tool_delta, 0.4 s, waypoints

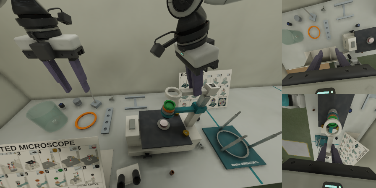R 193 213 258, 42 91 4, -9 0 100, 19. L -233 215 269, -1 100 0, 100 1 3, 55. Base. Head 2 42. Camera 1364, 0 67 74, 100 0 0

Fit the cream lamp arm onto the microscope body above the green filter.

R504500509500501500481 L501501500500500500500 B500500500 E498500
